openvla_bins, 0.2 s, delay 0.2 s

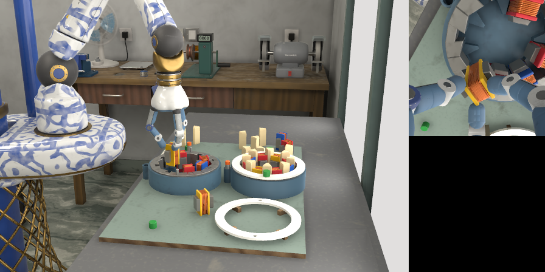R -82 17 1222, 1 95 31, 100 0 -6, 25, tips 0 -21 146, 17 10 147, -18 10 146. Base. Camera 528, -1 -95 -31

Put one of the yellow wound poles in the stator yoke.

128 128 128 128 128 128 19 128 128 128 128 128 128 128 128 128 128 128 128
